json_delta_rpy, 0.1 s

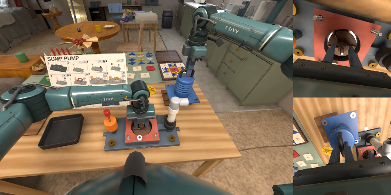R 576 -235 251, 0 2 -100, -100 0 0, 12. L 422 -7 65, 0 0 -100, 0 -100 0, 36. Base. Camera 113 -7 546, 71 -6 -70, -8 -100 0

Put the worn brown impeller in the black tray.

{"right": {"grip": 0.00}, "left": {"position": {"x": 0.2, "y": 0.7, "z": -0.7}}}
